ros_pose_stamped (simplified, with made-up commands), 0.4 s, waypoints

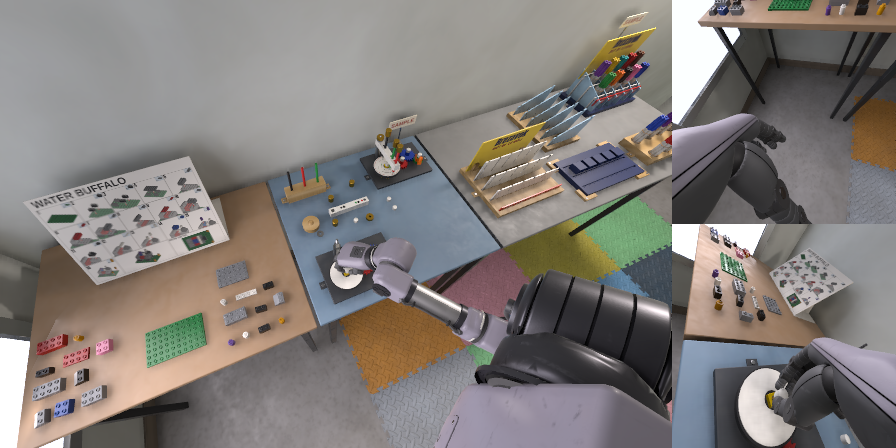R 348 -310 65, 6 -3 -100, 97 26 5, 8, tips 16 38 122, 22 61 124, 5 61 124, -12 43 56, -28 41 51. L 76 288 52, -41 -34 -84, -86 -17 49, 96, tips 15 12 123, 26 -105 124, 5 -106 125, -16 -106 122, -40 -102 103. Base. Head -53 60. Camera 200 -53 856, 30 -40 -87, -80 -60 0
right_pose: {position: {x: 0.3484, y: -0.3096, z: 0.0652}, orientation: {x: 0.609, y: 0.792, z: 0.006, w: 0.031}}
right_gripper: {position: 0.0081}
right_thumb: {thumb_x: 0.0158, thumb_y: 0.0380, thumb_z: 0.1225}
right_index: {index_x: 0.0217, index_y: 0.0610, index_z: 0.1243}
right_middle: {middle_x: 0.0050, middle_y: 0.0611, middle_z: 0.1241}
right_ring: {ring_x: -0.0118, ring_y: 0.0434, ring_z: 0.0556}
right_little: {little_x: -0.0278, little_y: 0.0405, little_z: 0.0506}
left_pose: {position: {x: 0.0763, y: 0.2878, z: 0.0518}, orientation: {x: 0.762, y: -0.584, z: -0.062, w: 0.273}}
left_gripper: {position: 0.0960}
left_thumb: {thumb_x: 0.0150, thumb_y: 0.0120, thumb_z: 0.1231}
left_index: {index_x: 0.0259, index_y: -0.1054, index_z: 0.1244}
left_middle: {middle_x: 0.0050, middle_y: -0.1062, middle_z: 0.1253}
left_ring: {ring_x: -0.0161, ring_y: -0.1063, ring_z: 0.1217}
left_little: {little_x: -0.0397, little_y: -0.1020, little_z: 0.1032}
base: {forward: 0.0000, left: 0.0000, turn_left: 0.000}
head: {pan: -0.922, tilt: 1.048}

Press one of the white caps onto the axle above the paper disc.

right_pose: {position: {x: 0.3488, y: -0.3105, z: 0.0556}, orientation: {x: 0.609, y: 0.792, z: 0.004, w: 0.032}}
right_gripper: {position: 0.0000}
right_thumb: {thumb_x: 0.0167, thumb_y: 0.0471, thumb_z: 0.1193}
right_index: {index_x: 0.0218, index_y: 0.0555, index_z: 0.1226}
right_middle: {middle_x: 0.0050, middle_y: 0.0559, middle_z: 0.1221}
right_ring: {ring_x: -0.0116, ring_y: 0.0435, ring_z: 0.0556}
right_little: {little_x: -0.0276, little_y: 0.0406, little_z: 0.0505}
left_pose: {position: {x: 0.0765, y: 0.2877, z: 0.0518}, orientation: {x: 0.762, y: -0.584, z: -0.062, w: 0.273}}
base: {forward: 0.0000, left: -0.0002, turn_left: 0.000}
